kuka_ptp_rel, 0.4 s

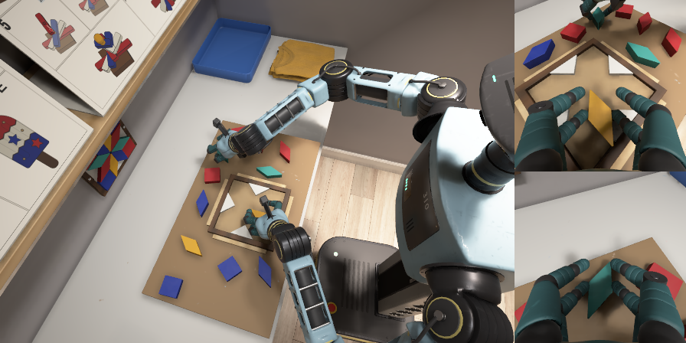R joints 70 33 -82 85 -149 79 -5, 643 -205 903, 60 -31 -74, -46 -89 0, 27, tips 19 -22 130, 19 21 130, -19 24 131, -19 -24 131. L joints 28 34 -49 122 -142 65 -79, 459 4 912, 45 -55 -70, -78 -63 0, 41, tips 19 29 131, 19 -28 131, -19 -25 130, -19 25 131. Torso joints 695. Base. Camera 369 333 1743, 13 -48 -87, -98 -20 -4

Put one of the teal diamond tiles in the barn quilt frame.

R: PTP_REL {A1 2.02, A2 0.87, A3 1.17, A4 2.09, A5 1.96, A6 2.21, A7 -1.68}
R: GRIP(29.0)
R: SET_thumb({thumb_x 0.0, thumb_y -7.5, thumb_z 3.5})
R: SET_index({index_x 0.0, index_y 11.2, index_z 4.2})
R: SET_middle({middle_x 0.0, middle_y 11.9, middle_z 4.5})
R: SET_ring({ring_x 0.0, ring_y -11.8, ring_z 4.5})
L: PTP_REL {A1 0.07, A2 0.04, A3 0.00, A4 0.17, A5 0.03, A6 0.13, A7 0.12}
L: GRIP(42.8)
L: SET_middle({middle_x 0.0, middle_y -3.5, middle_z 1.3})
L: SET_ring({ring_x 0.0, ring_y 4.1, ring_z 0.2})
